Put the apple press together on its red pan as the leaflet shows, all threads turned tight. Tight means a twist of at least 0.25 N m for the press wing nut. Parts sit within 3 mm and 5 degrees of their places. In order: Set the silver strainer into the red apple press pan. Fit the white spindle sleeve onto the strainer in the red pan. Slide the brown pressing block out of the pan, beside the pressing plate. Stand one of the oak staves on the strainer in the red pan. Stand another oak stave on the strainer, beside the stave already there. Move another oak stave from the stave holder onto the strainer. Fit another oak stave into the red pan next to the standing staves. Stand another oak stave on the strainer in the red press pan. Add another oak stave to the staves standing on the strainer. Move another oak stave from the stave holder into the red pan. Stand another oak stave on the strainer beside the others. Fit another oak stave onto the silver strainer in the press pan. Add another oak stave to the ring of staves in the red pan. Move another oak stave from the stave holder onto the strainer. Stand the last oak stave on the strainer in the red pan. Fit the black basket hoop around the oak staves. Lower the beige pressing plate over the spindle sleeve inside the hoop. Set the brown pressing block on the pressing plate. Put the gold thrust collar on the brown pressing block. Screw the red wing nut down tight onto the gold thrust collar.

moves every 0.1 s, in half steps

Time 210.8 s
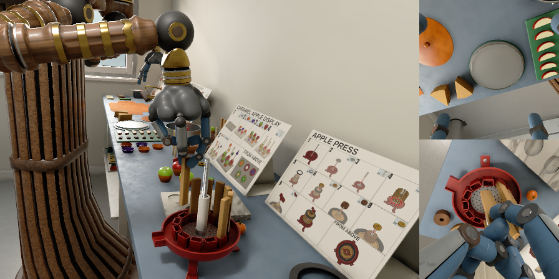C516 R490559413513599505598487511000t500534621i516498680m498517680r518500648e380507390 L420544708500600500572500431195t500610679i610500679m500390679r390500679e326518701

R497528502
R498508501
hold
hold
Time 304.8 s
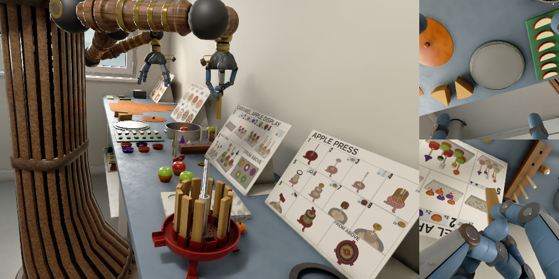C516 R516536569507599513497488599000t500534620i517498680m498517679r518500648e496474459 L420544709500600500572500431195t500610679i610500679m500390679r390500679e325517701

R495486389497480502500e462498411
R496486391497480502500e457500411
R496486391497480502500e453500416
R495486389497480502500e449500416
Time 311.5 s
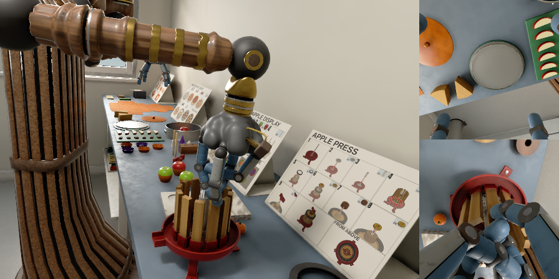C516 R512568394492600500407492537000t500534620i517498680m498517679r518500647e414489388 L420544708500600500572500431195t500610679i610500679m500390679r390500679e326517701

R498524501
R498522501
R498512501
hold
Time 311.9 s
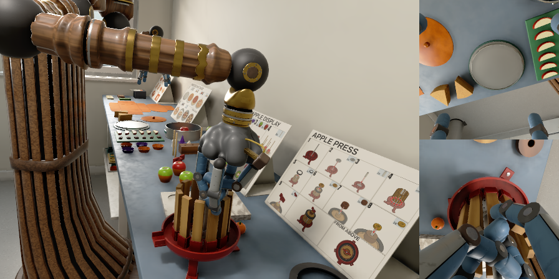C516 R512572394492600500407492537000t500534620i517498679m498517679r518500648e414492389 L420544708500600500572500431195t500610679i610500679m500390679r390500679e326517701

Rt500499500i491507495m507491495
hold
R498500501t500500501i505500500m500505500
hold
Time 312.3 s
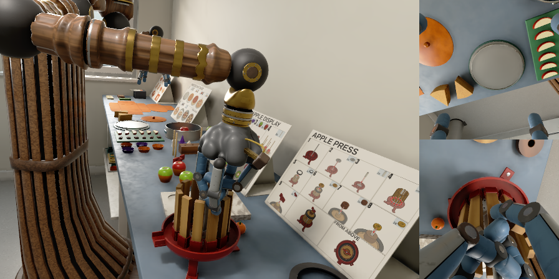C516 R512573394492600500407492537000t500534620i518498679m498517679r518500647e414492389 L420544708500600500572500431195t500610679i610500679m500390679r390500679e326517701

Ri505500500m500505500
Rt500500501i505500500m500505500
Rt500500499i505501500m501505500
Rt500499499i505501500m501505500
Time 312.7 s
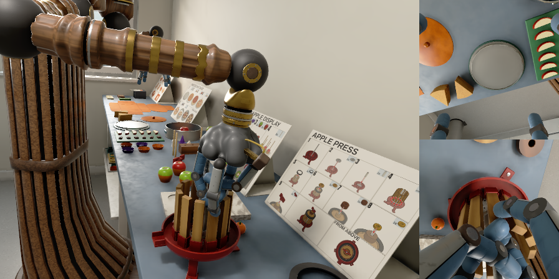C516 R512573394492600500407492537000t500535620i524499679m498523679r518500648e414492389 L420544708500600500572500431195t500610679i610500679m500390679r390500679e326517701

Ri506501500m501505500
Rt500500501m501505500
hold
Rt500500502
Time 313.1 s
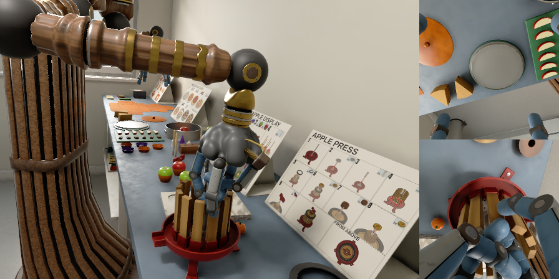C516 R512573394492600500407492537000t500534620i530499679m500529679r518500647e414492389 L420544708500600500572500431195t500610679i610500679m500390679r390500679e326517701

hold
Rt500500501
hold
R498496501t500500499
R498484501t500499499
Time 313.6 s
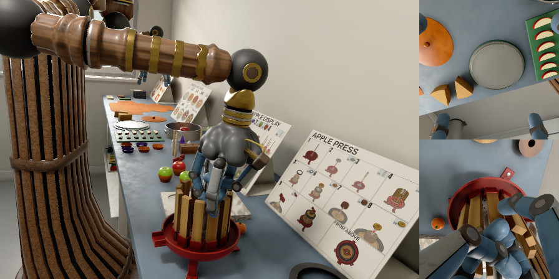C516 R512573394492600500407492537000t500535620i530499679m500530679r518500648e414492389 L420544708500600500572500431195t500610679i610500679m500390679r390500679e326517701

R498466501e501478497
R496440500t500500501e497462495
R497416502e497454495
R499404503t500500502e502450496
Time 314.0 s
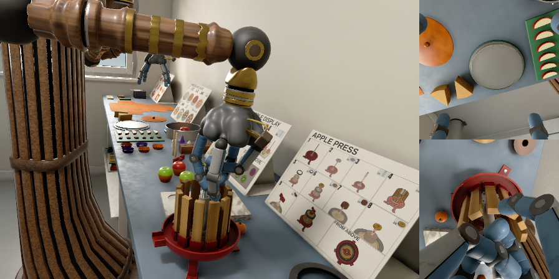C516 R512560394492600500407493537000t500534620i530499679m500530679r518500648e413485388 L420544708500600500572500431195t500610679i610500679m500390679r390500679e326517701

R507406508e516452500
R529432525e536466507
R556464544t500500501e565482515
R569498555t500500499e578500522
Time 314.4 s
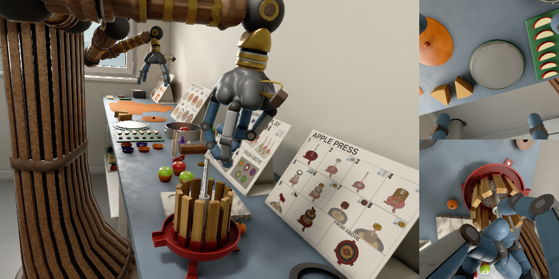C516 R518546399492600500407493537000t500534621i530499679m500530679r518500648e421477389 L420544708501600500572500431195t500610679i610500679m500390679r390500679e326517701

R573520557e578512526
R571530558e580516530
R568530557e575518533
R567528556t500500501e574518535
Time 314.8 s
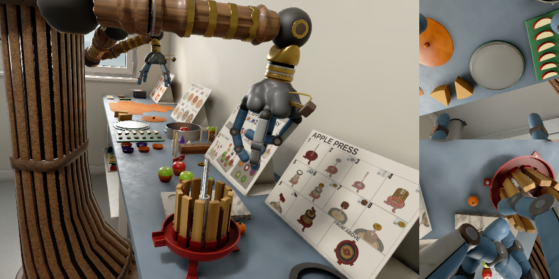C516 R533551410491600500407491537000t500534619i530499679m500530679r518500648e438481396 L421544708500600500572500431195t500610679i610500679m500390679r390500679e325517701

R566526554t500500502e571514537
R554526545t500500502e560518535
R540516532e540506525
R518508515e521502513
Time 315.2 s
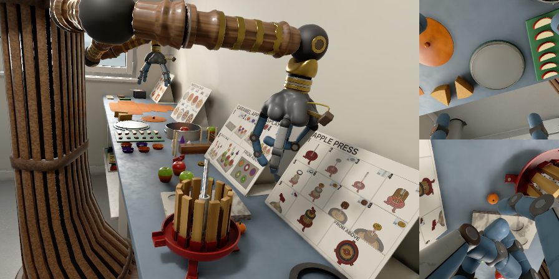C516 R547556421491600500407491537000t500535621i530499679m500530679r518500647e451483403 L420544709500600500572500431195t500610679i610500679m500390679r390500679e325517701

R502500503t500499500
Rt500499499
hold
hold
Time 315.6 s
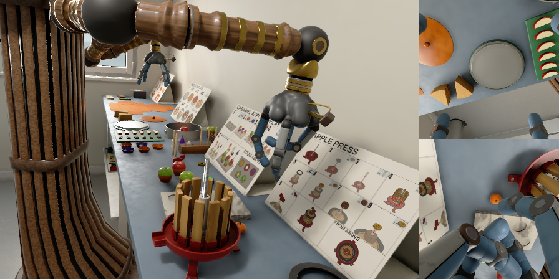C516 R548557422492600500407492537000t500534619i530499679m500530679r518500648e451483403 L420544708500600500572500431195t500610679i610500679m500390679r390500679e325517701

Rt500500501
Rt500491521i505501499m500505499r492500509
Rt500491521i512501504m500511503
Rt500490520m500512504r492500509
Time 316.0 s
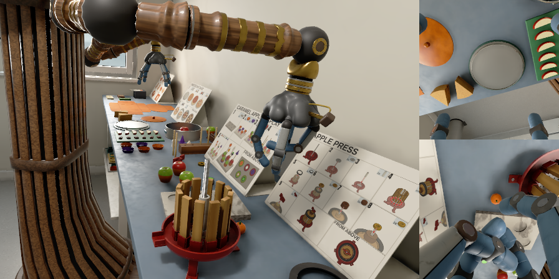C516 R548557422492600500407492537000t500529633i534500679m500533679r512499655e451483403 L420544709500600500572500431195t500610679i610500679m500390679r390500679e325517701

Rt500493506i512500503m500512503r491501508
Rt500491511i512500503m500512503r491502508
Rt500487519i511500502m500512502r490502507
Rt500486519i512500502m500512502r490501507
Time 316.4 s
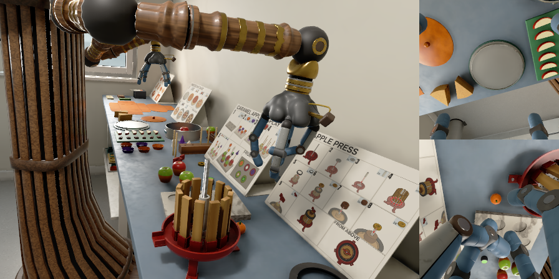C516 R548557422492600500407492537009t500520646i549500684m500548683r500500666e451483403 L420544709500600500572500431195t500610679i610500679m500390679r390500679e325517701

Rt500486517i510500501m500511501r490500507
Rt500486514i509500501m500511501r490501507
Rt500485512i509500500m500510500r489501506
Rt500486511i508500500m500510500r489502506
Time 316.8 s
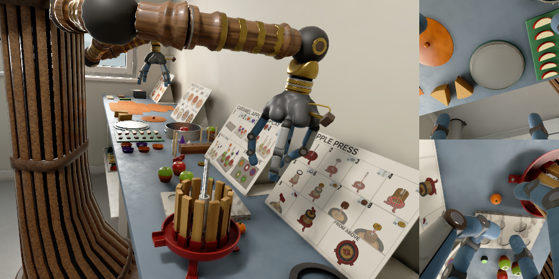C516 R548557422492600500407492537033t500507662i559500685m500560685r488498674e451483403 L420544709500600500572500431195t500610679i610500679m500390679r390500679e325517701

Rt500487508i507500499m500509499r489502505
Rt500491503i508500499m500509499r489500505
Rt500492503i508500499m500509499r490500504 B500498500
Rt500492503i509500499m500509499r491500503 B498490502
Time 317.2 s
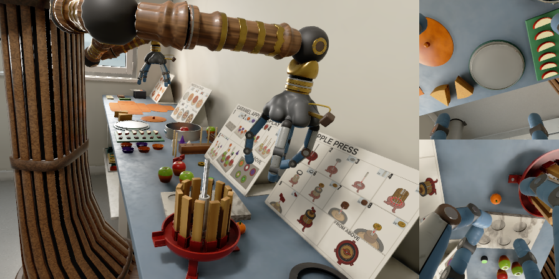C516 R548557422492600500407492537062t500490671i569500684m500572684r474500681e451483403 L420544708500600500572500431195t500610679i610500679m500390679r390500679e325517701

Rt500492502i509500499m500509499r492500502 B496479504
Rt500491502i509500498m500509498r492500501 B494468506
Rt500491502i509500498m500509498r492500501 B493459507
Rt500488504i509500498m500509498r492500501 B491451508
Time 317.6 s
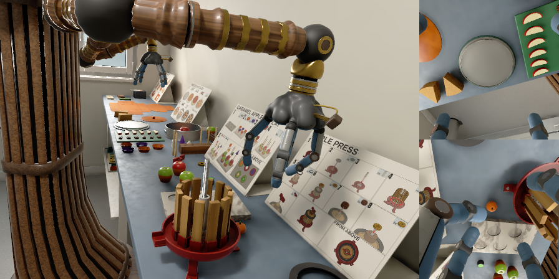C516 R548557412492600500407492535082t500480675i579500683m500582682r464500683e452483391 L416544697500600500573500432195t500610679i610500679m500390679r390500679e321517687

Rt500480508i509500498m500509498r491500501 B490445509
Rt500482506i509500498m500509498r491500501 B490441510
Rt500482505i509500498m500508498r491500501 B490439511
Rt500481504i508500498r491500501 B489439511
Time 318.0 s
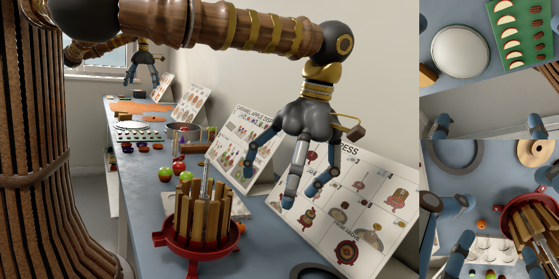C516 R549557392492600500406492532114t500459682i590500680m500592680r454500684e453483368 L408544672500600500575500434195t500610679i610500679m500390679r390500679e313517660

Rt500481503r491500501 B490441510
Rt500481502r491500500 B491445509
Rt500484500r491500500 B491451509
Rt500485499r492500500 B492458508
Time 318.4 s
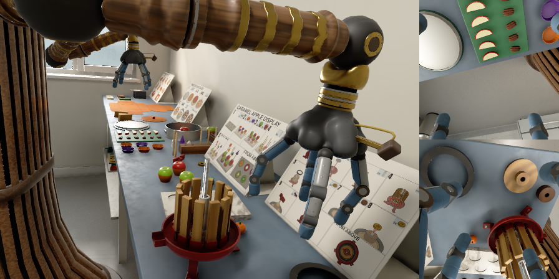C516 R550558372492600500405492529140t500436686i594500679m500595679r444500685e455483346 L401544648500600501577500436195t500610679i610500679m500390679r390500679e307517634

Rt500486499r491500500 B494467505
Rt500486498r491500500 B496478503
Rt500486497r491500499 B498489502
Rt500487497r492500499
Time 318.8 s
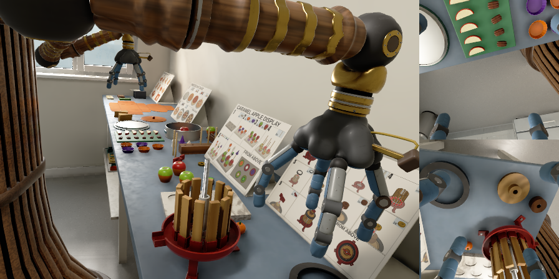C516 R551558363492600500404492528157t500418683i595500679m500595679r434500685e456483337 L398544638500600501578500437195t500610679i610500679m500390679r390500679e304518622

Rt500487497r492500499
Rt500488497r491500499
Rr491500499
Rt500497499r491500499
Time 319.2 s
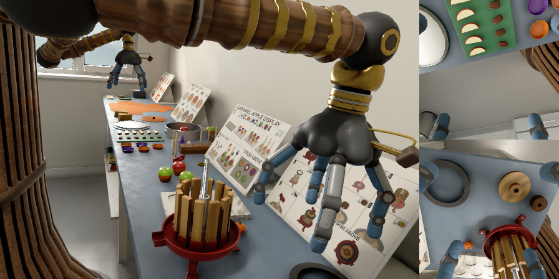C516 R551557365492600499404492528172t500403680i595500679m500595679r424500683e456483337 L398544639500600500578500437195t500610679i610500679m500390679r390500679e304517622

Rt500500499r491500498
Rt500502499r492500498
Rr492500498
Rt500502500r491500498
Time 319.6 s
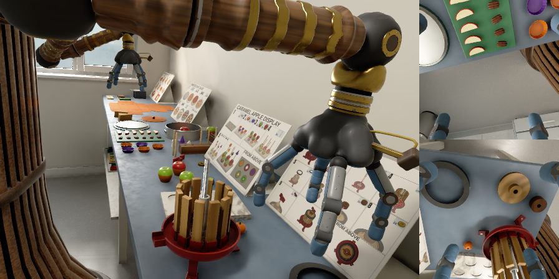C516 R551557364492600500404492528171t500404679i595500679m500595679r414500681e456483337 L398544638500600500578500437195t500610679i610500679m500390679r390500679e304517622

Rr491500498
R503508505500502500500
R514522516499504498500
R529540528500508496500
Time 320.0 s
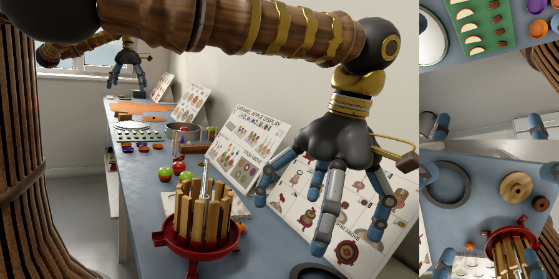C516 R552560366492600499405493530170t500405679i595500679m500595679r406500680e457485338 L398544638500600500578500437195t500610679i610500679m500390679r390500679e304517622

R541556540499512494500
R545566545499512494500
R549566548499512494500e542534547
R546566547499514494500e541534549
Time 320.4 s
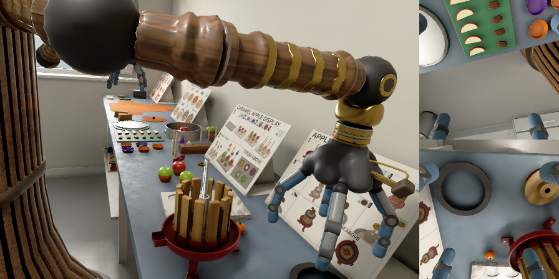C516 R563574375495600500408496538170t500405679i595500679m500595679r406500679e466492347 L398544638500600500578500437195t500610679i610500679m500390679r390500679e304517622

R546566547498514492500e539532550
R541560540500512491500
R532544529499508494500
R517524518500504496500
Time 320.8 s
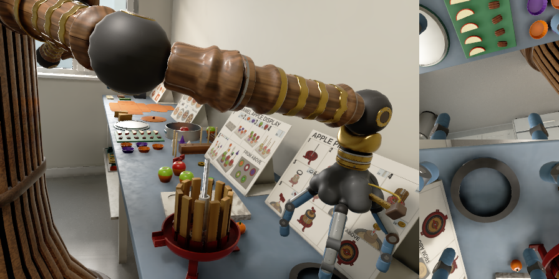C516 R572587384499600500411499546170t500405679i595500679m500595679r406500679e473499357 L398544638500600500578500437195t500610679i610500679m500390679r390500679e304517622

R506508508
hold
R496498497
hold
